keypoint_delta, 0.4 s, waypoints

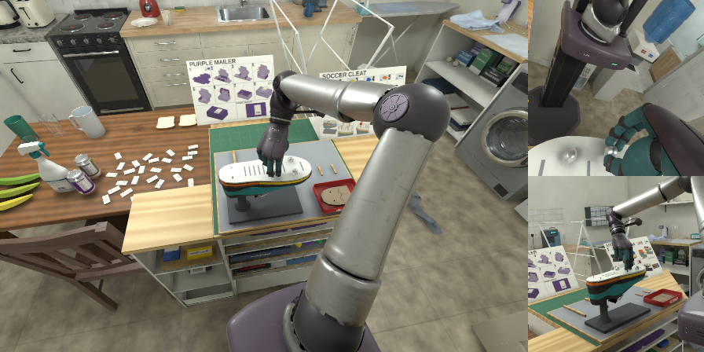R 39 531 483, 0 100 0, -33 0 -94, 10, tips 15 33 124, 24 57 125, 6 59 126, -10 43 56, -22 41 51. Base. Camera 770, 0 76 65, 100 0 0

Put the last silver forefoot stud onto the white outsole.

R500505501497500491504500509t501511496i499495499m500494498r500500500l501499501 B500500500
